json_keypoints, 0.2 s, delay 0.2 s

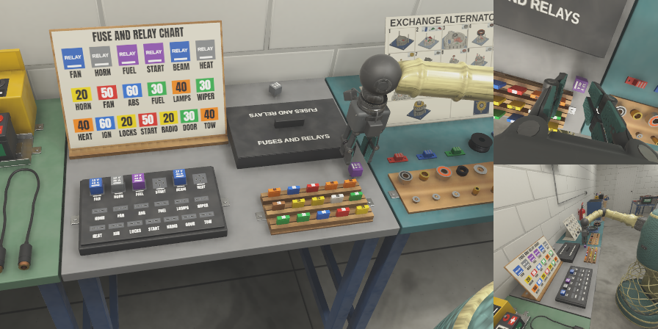R 632 -352 887, 1 0 -100, -43 -90 -1, 41. Base. Camera 109 450 1747, 53 -46 -71, -60 -79 6
{"arm": {"points": [631.6, -352.5, 1006.7, 645.7, -324.7, 886.9, 619.2, -379.6, 886.6]}, "base": [0.0, 0.0, 0.000]}

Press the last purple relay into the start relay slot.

{"arm": {"points": [626.7, -363.1, 992.0, 640.9, -336.8, 871.8, 612.4, -390.8, 872.1]}}
